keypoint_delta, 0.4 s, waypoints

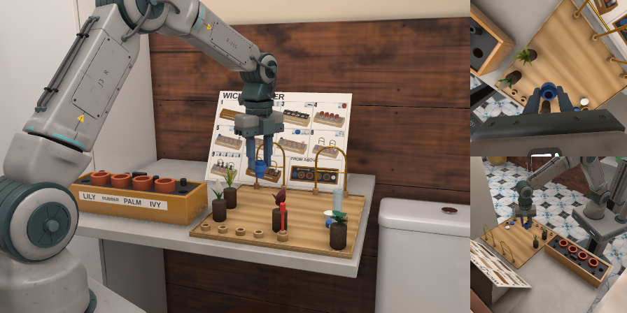R 53 289 1037, 0 100 1, 88 -1 48, 33. Camera 427, -1 25 97, 100 2 0

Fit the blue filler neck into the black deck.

R407466522528500512469501485
